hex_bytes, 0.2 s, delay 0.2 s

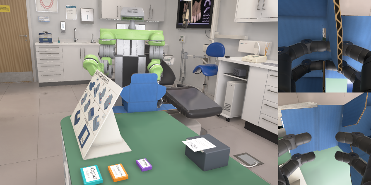R -150 408 1265, 46 88 9, 84 -46 29, 35, tips 18 -27 131, 18 24 131, -18 25 131, -18 -24 131. L 103 474 1328, 0 100 -2, 97 1 25, 0, tips 18 8 127, 18 -3 127, -18 -7 128, -18 7 128. Base. Camera 1216, 1 27 96, 100 -3 0

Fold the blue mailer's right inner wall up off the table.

8147218C397380F814C6F80081E7FB800800800800800800800800800800800800800800800FFF800800800800800800800800800800800800800800800
